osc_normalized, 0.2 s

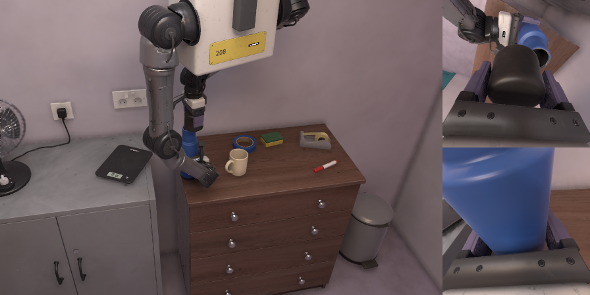R -148 -46 106, -99 8 -13, 8 100 0, 74. L -102 -49 323, 1 0 -100, -100 8 0, 71. Base. Camera 1076 -729 1227, -65 45 -61, 54 84 4

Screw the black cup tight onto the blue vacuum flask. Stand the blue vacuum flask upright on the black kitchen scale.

[0.000, 0.000, 0.000, 0.000, 0.000, 0.000, -0.37, -0.173, 0.006, -0.016, 0.002, -0.001, -0.028, -0.32, 0.000, 0.000, 0.000]
